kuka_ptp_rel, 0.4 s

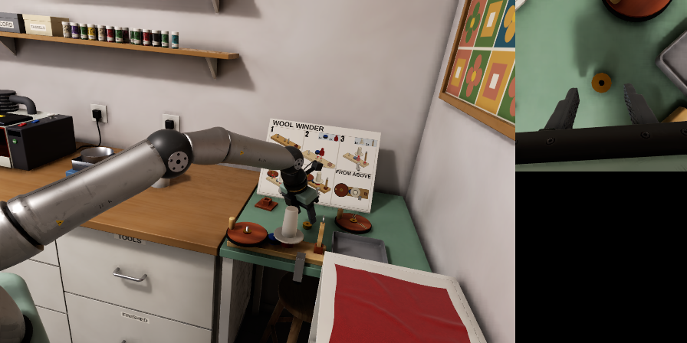R joints 5 63 2 45 -2 46 1, 847 -54 833, 44 -3 -90, -6 -100 0, 56. Torso joints 414. Base. Camera 77 -615 1338, 65 67 -37, 74 -67 8

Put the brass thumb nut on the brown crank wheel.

PTP_REL {A1 -0.03, A2 1.20, A3 -0.07, A4 -1.60, A5 -0.03, A6 0.29, A7 0.12}
